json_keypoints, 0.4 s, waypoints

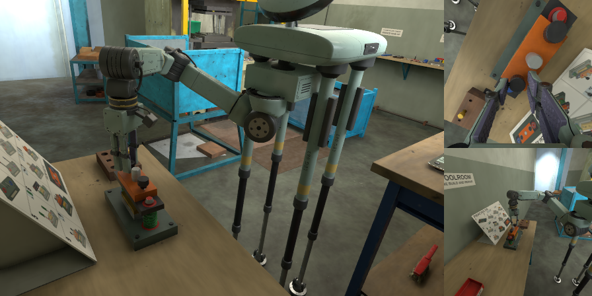R 678 -86 144, 0 0 -100, 92 39 0, 32. Base. Camera 1000 522 523, -67 -60 -44, -69 72 7
{"arm": {"points": [678.4, -86.2, 264.3, 654.1, -96.2, 144.3, 702.4, -75.8, 144.3]}, "base": [0.0, 0.0, 0.000]}

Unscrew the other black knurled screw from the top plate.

{"arm": {"points": [677.0, -84.3, 264.0, 654.9, -70.0, 144.0, 699.0, -98.5, 144.0]}, "base": [-0.1, 0.0, 0.000]}
